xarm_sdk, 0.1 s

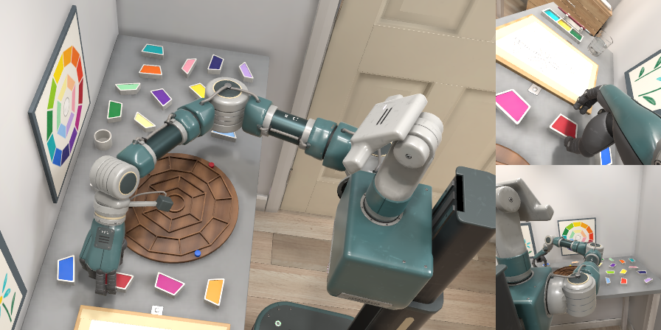R 533 142 54, -1 0 -100, -3 100 0, 49, tips 15 15 124, 24 79 125, 6 78 125, -10 40 66, -21 39 59. Base. Camera 286 638 1181, 2 -60 -80, -98 -19 11
arm.set_servo_cartesian([532.7, 142.5, 54.1, 179.9, -0.7, -178.5])
arm.set_gripper_position(433)
arm.move_thumb(15.0, 14.7, 124.4)
arm.move_index(23.6, 79.2, 125.4)
arm.move_middle(6.3, 78.2, 125.4)
arm.move_ring(-9.7, 40.0, 66.5)
arm.move_little(-20.9, 39.2, 59.4)
base.move(0.0, 0.0, 0.0)

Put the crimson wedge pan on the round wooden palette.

arm.set_servo_cartesian([536.4, 139.5, 36.7, 180.1, -0.3, -178.5])
arm.set_gripper_position(362)
arm.move_thumb(15.0, 18.7, 124.4)
arm.move_index(23.6, 74.2, 125.4)
arm.move_middle(6.3, 73.2, 125.4)
arm.move_ring(-9.7, 40.0, 66.7)
arm.move_little(-21.5, 39.2, 59.4)
base.move(0.0, -0.2, 0.0)
